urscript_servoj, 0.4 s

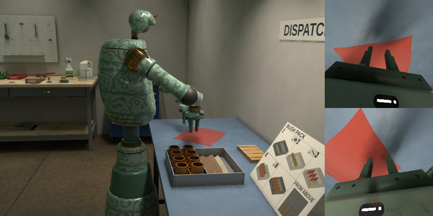R joints 58 16 -90 89 87 -97 -15, 383 -31 71, -1 0 -100, -87 -50 0, 36. L joints 35 32 -59 102 81 -112 32, 376 160 69, 0 -1 -100, 86 50 -1, 36. Torso joints 481. Base. Camera 9 -1692 634, 10 96 -24, 99 -10 1
servoj([1.0184, 0.2742, -1.5663, 1.5456, 1.5212, -1.6875, -0.2631]) # right
rq_move(171) # right
servoj([0.6098, 0.5663, -1.0364, 1.7830, 1.4213, -1.9621, 0.5665]) # left
rq_move(172) # left
set_torso([0.481])
set_base([0.000, 0.000, 0.0000])

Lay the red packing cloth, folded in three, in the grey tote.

servoj([1.0531, 0.3144, -1.5291, 1.4797, 1.5639, -1.6799, -0.5614]) # right
servoj([0.6083, 0.4945, -1.1072, 1.8693, 1.4449, -2.0694, 0.9396]) # left
